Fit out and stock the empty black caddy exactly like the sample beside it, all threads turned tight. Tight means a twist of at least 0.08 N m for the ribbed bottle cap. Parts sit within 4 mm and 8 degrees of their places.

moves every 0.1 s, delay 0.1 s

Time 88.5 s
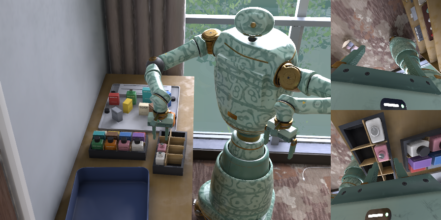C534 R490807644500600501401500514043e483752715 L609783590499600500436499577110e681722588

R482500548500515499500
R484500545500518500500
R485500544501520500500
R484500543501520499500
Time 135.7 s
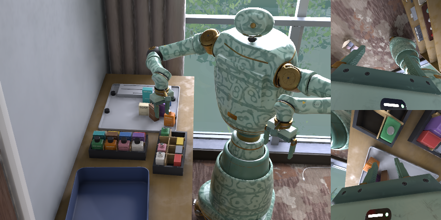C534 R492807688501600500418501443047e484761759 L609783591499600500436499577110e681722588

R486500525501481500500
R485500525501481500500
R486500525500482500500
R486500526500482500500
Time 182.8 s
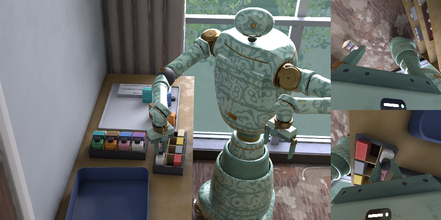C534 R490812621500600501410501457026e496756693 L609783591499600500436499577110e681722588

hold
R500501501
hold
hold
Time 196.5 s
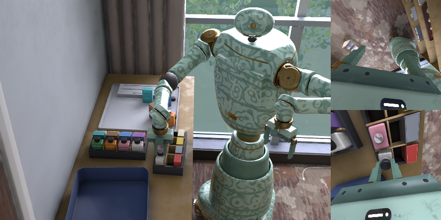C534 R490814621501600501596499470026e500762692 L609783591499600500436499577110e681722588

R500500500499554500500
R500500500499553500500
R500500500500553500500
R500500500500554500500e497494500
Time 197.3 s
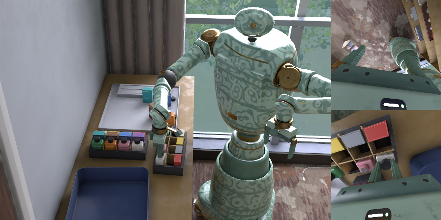C534 R490814621501600500474501403026e498759693 L609783591499600500436499577110e681722588

R501500500500553500500
R501500500500554500500
R500500499500554500500
R500500499500554500500
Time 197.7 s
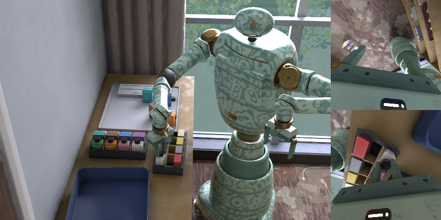C534 R490815621500600500412501452026e497758693 L609783591499600500436499577110e681722588

R501500500500553500500
R501500500499553500500
R500500500499553500500
R500500499500553499500
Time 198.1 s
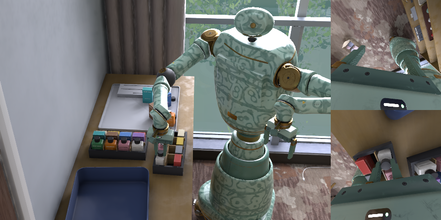C534 R490815621500600501405500531026e497757693 L609783591499600500436499577110e681722588

R500500499500547499500e498493499
R501500500499537500500
R501500500499531500500
R500500500500527500500
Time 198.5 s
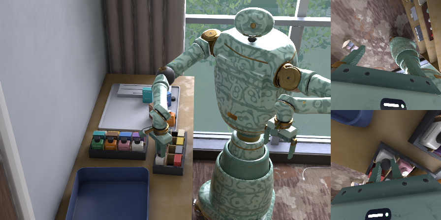C534 R490815621500600501452500588026e496754693 L609783591499600500436499577110e681722588

R500500500500527500500
R500500500499527500500
R500500500499527500500
R500500499500527500500
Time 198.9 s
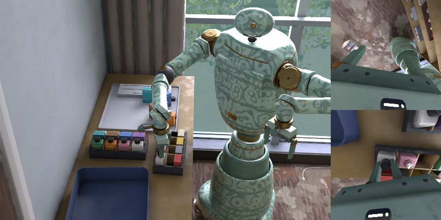C534 R490815621500600501491499600026e495753693 L609783591499600500436499577110e681722588

R500500499500521500500
R500500500500510500500
R500500500499503500500
hold
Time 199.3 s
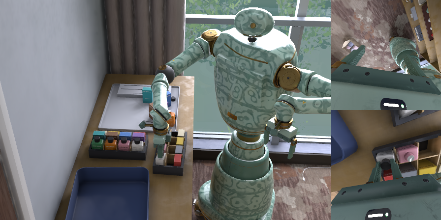C534 R490815621501600501516499599026e495753692 L609783591499600500436499577110e681722588

hold
R500500500500496500500
R500500500500493500500
R500500501500491500500
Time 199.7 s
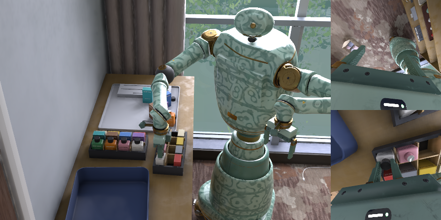C534 R490815621501600501514499599026e495753692 L609783591499600500436499577110e681722588

R500500502500491500500
R500500501500495500500
hold
hold
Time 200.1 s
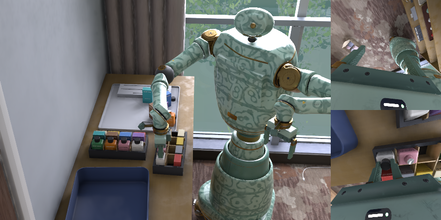C534 R490815621501600501503499600026e495753693 L609783591499600500436499577110e681722588

R500500501500500500510
R500500501500500500509
hold
hold
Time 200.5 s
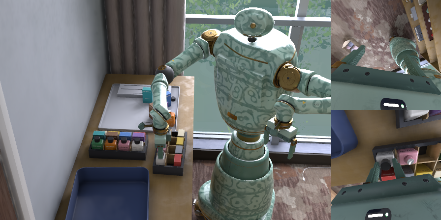C534 R490815622501600501503499600035e495753693 L609783591499600500436499577110e681722588

R500494500
R500484500
R500477505
R499474515
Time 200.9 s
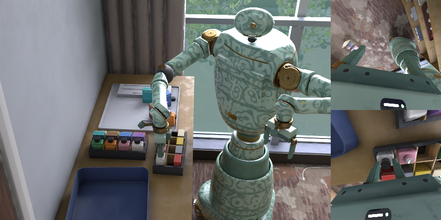C534 R490811622500600501503499600035e493750694 L609783590499600500436499577110e681722588

R496480528
R494491542
R493498550500500500512
R492501554500501500500
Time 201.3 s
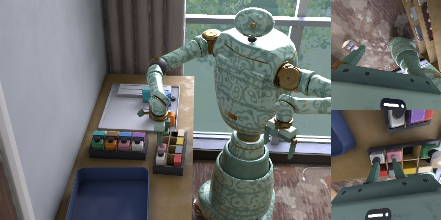C534 R489804633500600500503500600035e486748705 L609783590499600500436499577110e681722588

R492501554
R493501553501501499500
R493502553501502499500
R493502553
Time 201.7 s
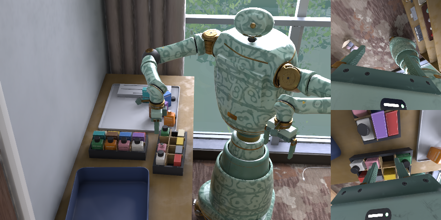C534 R486804656500600500504500600047e478748728 L609783591499600500436499577110e681722588

R492502553
R492501553501501500500
R493501554501502500500
R493501554
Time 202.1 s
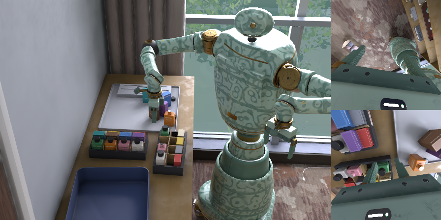C534 R483804678500600500506500600047e478746751 L609783591499600500436499577110e681722588

R492501554501501499500
R492502554501501499500
R493502552501502500500
R493501552
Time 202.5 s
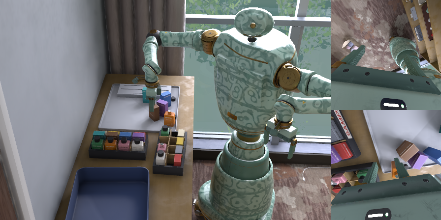C534 R480805702500600500508500600047e484743774 L609783591499600500436499577110e681722588

R493500553
R493501553500501499500
R492501552500502500500
R492500553
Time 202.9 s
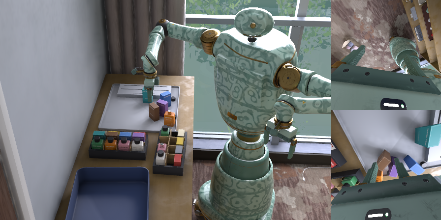C534 R477805725501600500510500599047e497737793 L609783591499600500436499577110e681722588

R493500551501501500500
R493501551
R494501546
R496500535
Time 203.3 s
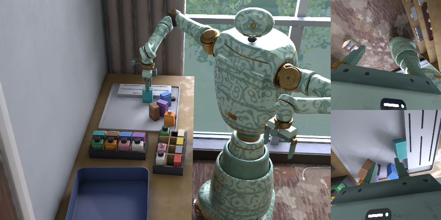C534 R474806750500600500512500599047e514727807 L609783591499600500436499577110e681722588

R497500520500501500500
R499500508
hold
hold
